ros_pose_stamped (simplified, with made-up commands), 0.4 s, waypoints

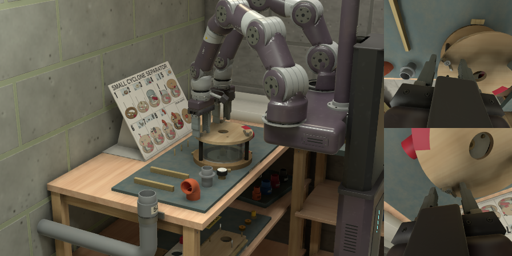R 430 -169 139, 1 0 -100, 28 96 0, 49. L 431 -5 138, 0 0 -100, -16 -99 0, 49. Base. Camera -494 1801 876, 44 -83 -34, -88 -47 0
right_pose: {position: {x: 0.4299, y: -0.1695, z: 0.1386}, orientation: {x: 0.139, y: 0.990, z: 0.000, w: 0.005}}
right_gripper: {position: 0.0490}
left_pose: {position: {x: 0.4309, y: -0.0047, z: 0.1381}, orientation: {x: -0.997, y: 0.082, z: 0.002, w: 0.000}}
left_gripper: {position: 0.0489}
base: {forward: 0.0000, left: 0.0000, turn_left: 0.000}

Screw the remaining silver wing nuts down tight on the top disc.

right_pose: {position: {x: 0.4297, y: -0.1693, z: 0.1386}, orientation: {x: 0.140, y: 0.990, z: 0.000, w: 0.005}}
right_gripper: {position: 0.0090}
left_pose: {position: {x: 0.4311, y: -0.0043, z: 0.1384}, orientation: {x: -0.997, y: 0.082, z: 0.002, w: -0.001}}
left_gripper: {position: 0.0150}
base: {forward: -0.0001, left: 0.0001, turn_left: 0.000}
